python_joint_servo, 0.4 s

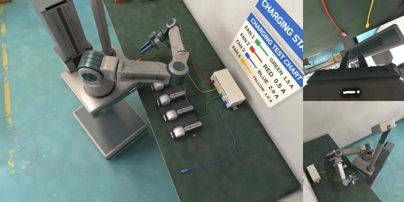R joints -42 92 82 101 -39 102 -87, 6 337 96, -25 -81 -54, 85 -45 28, 24. Torso joints 481. Base. Camera 592 -161 991, -30 32 -90, 65 76 6
arm.servo_j([-0.730, 1.603, 1.431, 1.771, -0.679, 1.782, -1.526])
arm.gripper.move(0.024)
torso.move(0.481)
base.move(0.000, 0.000, 0.000)

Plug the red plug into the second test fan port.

arm.servo_j([-0.726, 1.632, 1.458, 1.866, -0.884, 1.713, -1.715])
